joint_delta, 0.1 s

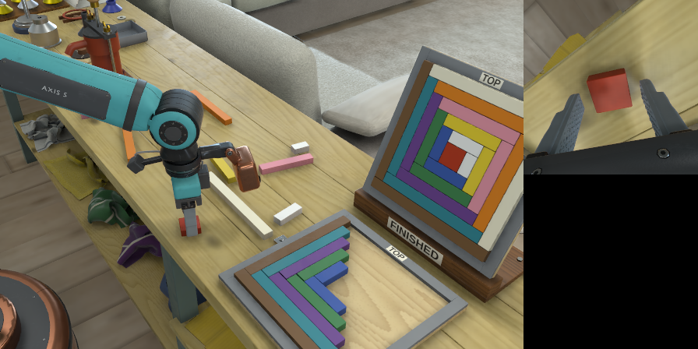R joints 29 1 111 0 68 -14, 571 -284 27, 0 0 -100, 26 97 0, 59. Base. Camera 329 -1047 719, 37 71 -60, 88 -47 -1

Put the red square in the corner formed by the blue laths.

R500501504500495500500 B500500500
